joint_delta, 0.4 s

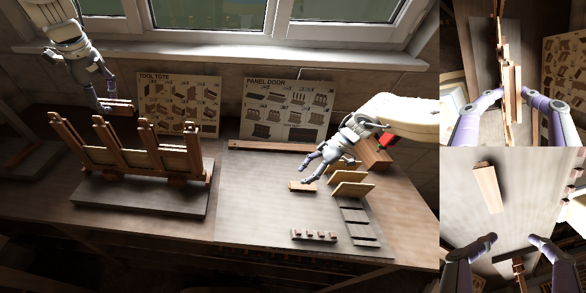R joints 90 27 -135 47 -39 57 -33, 478 -292 133, -12 49 -86, -94 23 26, 50, tips 0 -33 146, 0 33 147. L joints 130 17 -133 68 -68 34 -49, 534 294 387, 23 4 -97, 97 -11 22, 19, tips 0 17 145, 0 -19 146. Torso joints 617. Base. Head 0 46. Camera 100 -1 667, 69 0 -72, 0 -100 0

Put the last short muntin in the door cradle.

R477519570540406252311501t500500500i500501500 L498504503507503493505485t500470484i500545472 T502 B500500500
